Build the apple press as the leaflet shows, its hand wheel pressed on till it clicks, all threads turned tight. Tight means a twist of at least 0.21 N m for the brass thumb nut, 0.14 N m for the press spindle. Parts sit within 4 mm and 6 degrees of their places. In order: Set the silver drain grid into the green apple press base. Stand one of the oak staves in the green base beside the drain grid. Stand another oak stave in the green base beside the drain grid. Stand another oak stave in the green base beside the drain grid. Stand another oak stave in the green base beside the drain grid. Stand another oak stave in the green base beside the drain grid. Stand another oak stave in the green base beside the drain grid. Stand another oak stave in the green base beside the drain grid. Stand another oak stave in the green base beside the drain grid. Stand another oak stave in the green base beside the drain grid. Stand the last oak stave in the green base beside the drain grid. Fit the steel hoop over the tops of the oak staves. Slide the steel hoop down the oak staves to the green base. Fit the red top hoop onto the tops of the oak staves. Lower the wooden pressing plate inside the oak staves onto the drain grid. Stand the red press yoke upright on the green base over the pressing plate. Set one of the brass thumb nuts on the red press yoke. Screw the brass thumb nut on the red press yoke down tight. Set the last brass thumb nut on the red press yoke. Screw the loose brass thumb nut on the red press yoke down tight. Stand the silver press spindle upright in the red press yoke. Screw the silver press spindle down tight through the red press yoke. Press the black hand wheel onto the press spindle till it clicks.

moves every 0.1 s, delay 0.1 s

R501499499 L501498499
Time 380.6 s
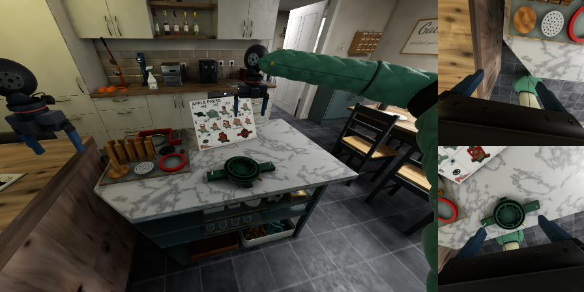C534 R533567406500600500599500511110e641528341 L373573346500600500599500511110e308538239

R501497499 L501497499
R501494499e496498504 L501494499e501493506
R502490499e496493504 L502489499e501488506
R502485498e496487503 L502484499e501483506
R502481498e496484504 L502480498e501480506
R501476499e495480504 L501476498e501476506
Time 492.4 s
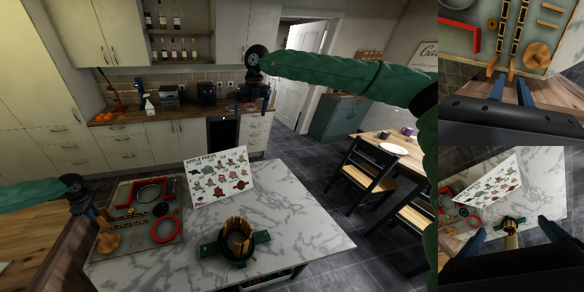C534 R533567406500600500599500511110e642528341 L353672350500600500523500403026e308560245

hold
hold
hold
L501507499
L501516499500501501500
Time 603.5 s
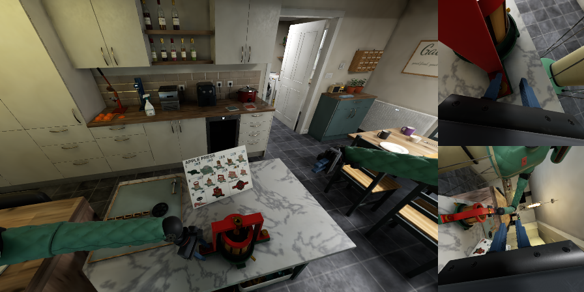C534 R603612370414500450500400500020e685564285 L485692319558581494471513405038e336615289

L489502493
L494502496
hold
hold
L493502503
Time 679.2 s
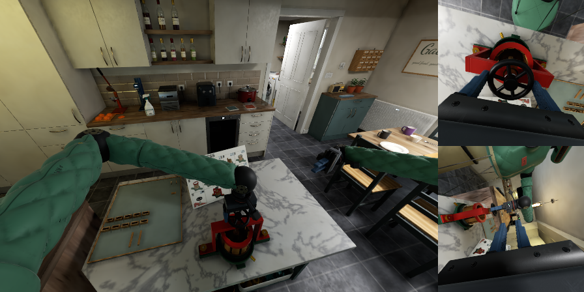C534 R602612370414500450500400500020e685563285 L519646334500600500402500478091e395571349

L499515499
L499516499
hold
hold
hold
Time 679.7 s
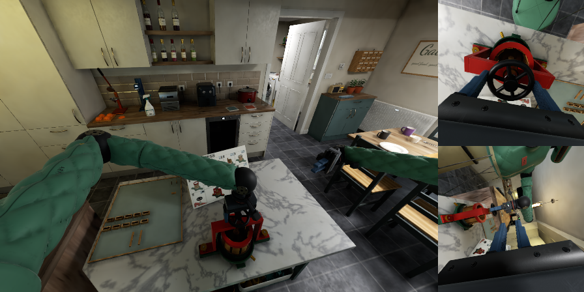C534 R602612371414500450500400500020e685563286 L519648335500600501403500477091e396572350

L499507498
L499502498
L499499498
L499497498
hold
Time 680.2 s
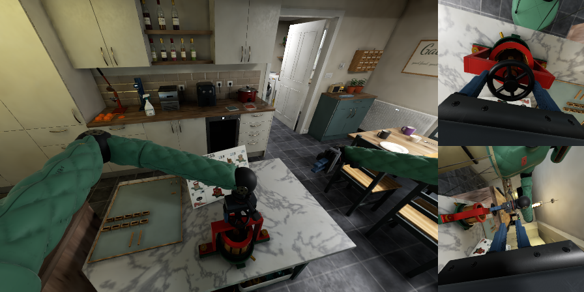C534 R602612370414500450500400500020e685563285 L519647334499600500403499477091e396571349

hold
hold
hold
L500497498500500499519
hold
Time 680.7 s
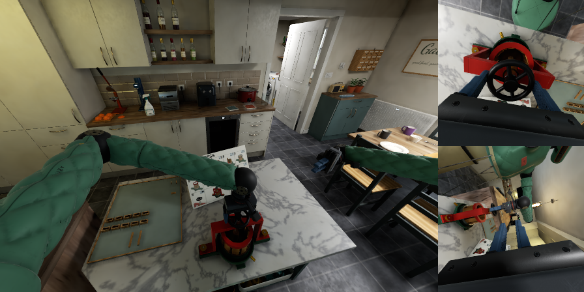C534 R602612369414500450500400500020e685563284 L519647334499600500403499477091e395571349

hold
L499498499
L499497499
L499488499
L497477499
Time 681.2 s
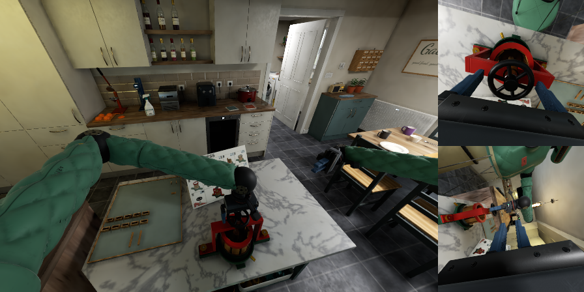C534 R602612370414500450500400500020e685563285 L519646334500600500403500477110e395571349

L490467502
L480463505
L467472510
L455486514
L449494517
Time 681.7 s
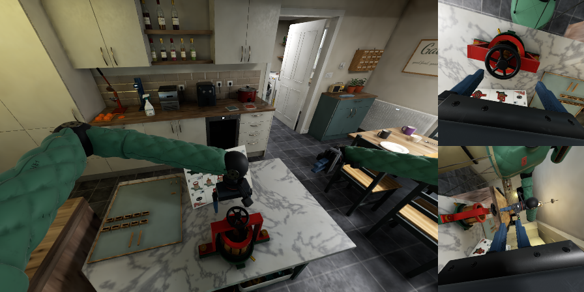C534 R602612370414500450500400500020e685563284 L509632337500600500403500477110e386563346

L450495517e457492478
Re496502509 L451495517e459492477
L453494516
L461494512
L469498508
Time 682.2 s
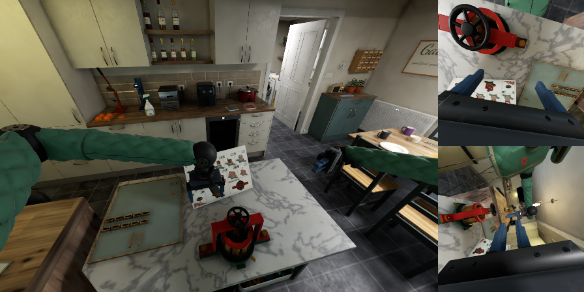C534 R602612370414500450500400500020e686563284 L485630346500600500403500477110e362559333

L483497505
hold
hold
hold
hold
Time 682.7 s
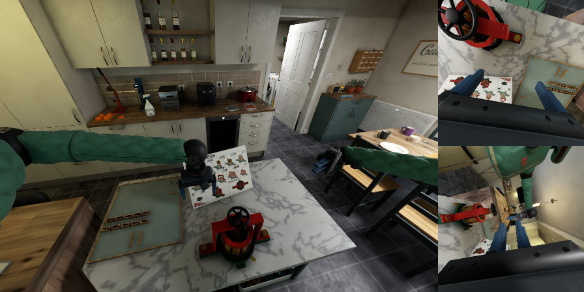C534 R603612370414500450500400500020e686563285 L479630348500600500403500477110e355559328

hold
hold
hold
hold
hold
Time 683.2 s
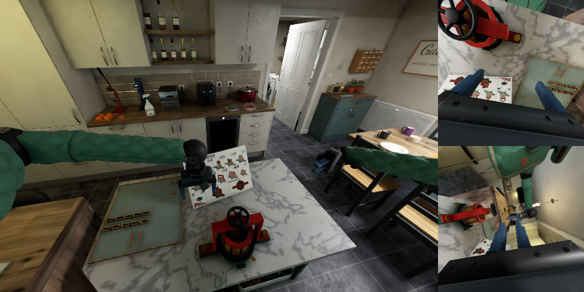C534 R602612370414500450500400500020e686563285 L479630348500600500403500477110e355559328

hold
hold
hold
hold
hold
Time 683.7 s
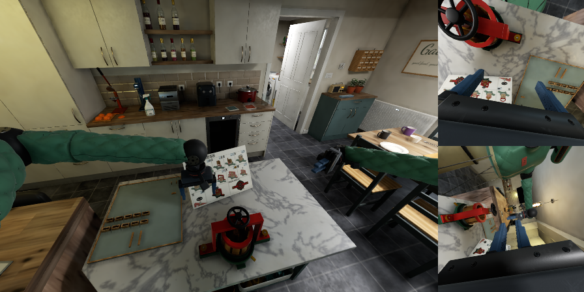C534 R602612370414500450500400500020e685563285 L479630348500600500403500477110e355559328

hold
hold
hold
hold
hold
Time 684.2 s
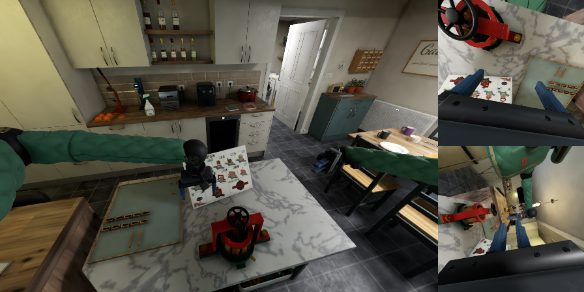C534 R602612370414500450500400500020e685563285 L479630348500600500403500477110e355559328

done
